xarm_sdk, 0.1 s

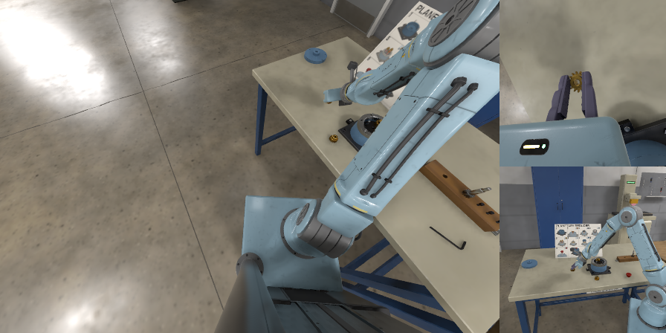R 594 -128 925, 65 18 -74, 26 -97 0, 19. Camera 2 189 1428, 43 3 -90, 6 -100 0
arm.set_servo_cartesian([594.3, -128.4, 924.9, -179.7, -42.5, 15.0])
arm.set_gripper_position(219)

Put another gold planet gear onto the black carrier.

arm.set_servo_cartesian([557.5, -152.8, 944.9, -179.7, -42.5, 9.0])
arm.set_gripper_position(0)
